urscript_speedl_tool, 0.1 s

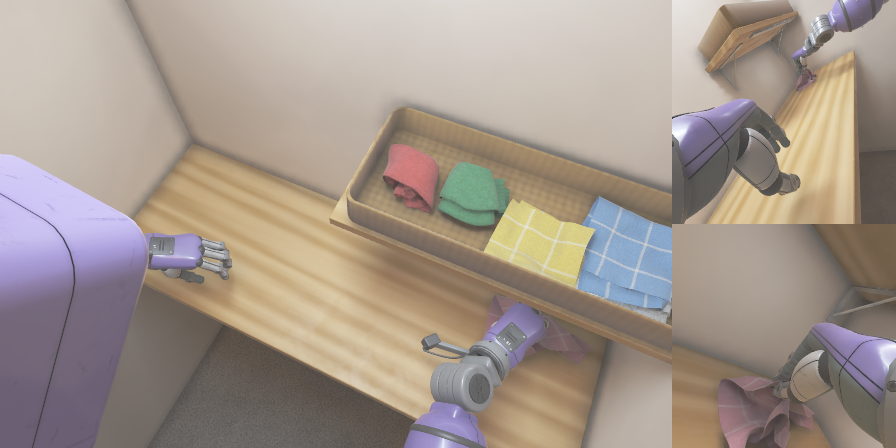R 286 876 288, 42 84 35, 65 -54 54, 0, tips 14 38 125, 20 50 126, 4 49 126, -13 47 121. L -276 846 373, 34 94 3, -94 34 -10, 39, tips 14 -20 125, 21 -74 126, 3 -75 125, -13 -75 122. Base. Camera 1748, -4 87 49, 100 5 0

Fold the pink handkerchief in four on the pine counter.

speedl(in_tool([0.011, -0.010, -0.090, 0.00, 0.05, -0.07]), a=5) # right
rq_move(255) # right
set_thumb([0.000, 0.000, 0.000]) # right
set_index([0.000, 0.000, 0.000]) # right
set_middle([0.000, 0.000, 0.000]) # right
set_ring([0.000, 0.000, 0.000]) # right
speedl(in_tool([0.000, 0.000, 0.000, 0.00, 0.00, 0.00]), a=5) # left
rq_move(150) # left
set_thumb([0.000, 0.000, 0.000]) # left
set_index([0.000, 0.000, 0.000]) # left
set_middle([0.000, 0.000, 0.000]) # left
set_ring([0.000, 0.000, 0.000]) # left
set_base([0.000, 0.000, 0.00])
